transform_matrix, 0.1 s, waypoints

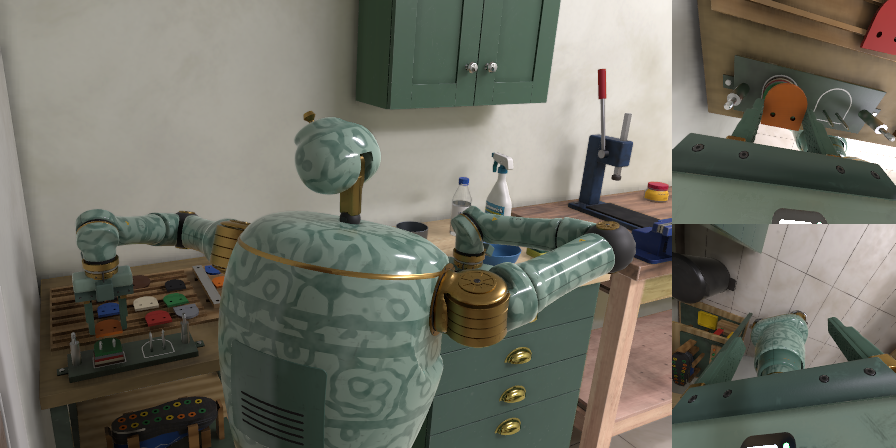R 432 -129 936, 0 0 -100, 0 -100 0, 110. L -45 487 947, 0 0 -100, 81 -58 0, 51. Base. Camera -772 -454 1564, 83 46 -33, 49 -87 2
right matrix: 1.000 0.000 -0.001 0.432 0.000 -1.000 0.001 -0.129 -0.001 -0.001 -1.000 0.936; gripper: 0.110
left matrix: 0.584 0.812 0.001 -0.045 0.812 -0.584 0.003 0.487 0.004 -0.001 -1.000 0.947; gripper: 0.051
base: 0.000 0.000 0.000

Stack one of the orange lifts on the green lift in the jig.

right matrix: 1.000 0.001 -0.001 0.433 0.001 -1.000 0.000 -0.129 -0.001 0.000 -1.000 0.935
left matrix: 0.570 0.822 -0.006 -0.057 0.822 -0.570 0.002 0.480 -0.002 -0.006 -1.000 0.944; gripper: 0.047
base: 0.000 0.000 -0.001
